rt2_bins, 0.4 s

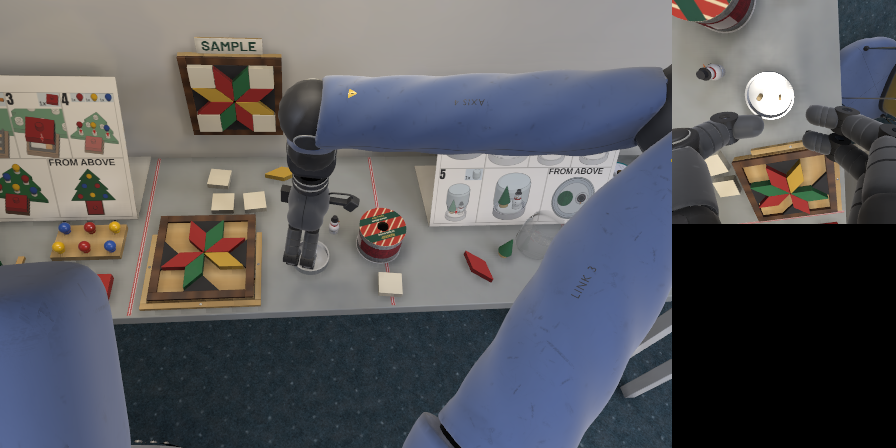R 579 -36 95, 0 1 -100, -100 -4 0, 41, tips 0 -32 158, 15 31 160, -15 31 160. Base. Camera 78 -155 859, 59 8 -80, 23 -97 7

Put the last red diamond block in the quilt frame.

0 147 56 128 128 129 108 186 128 128 128 128 128 128 128 128 128 128 128 128
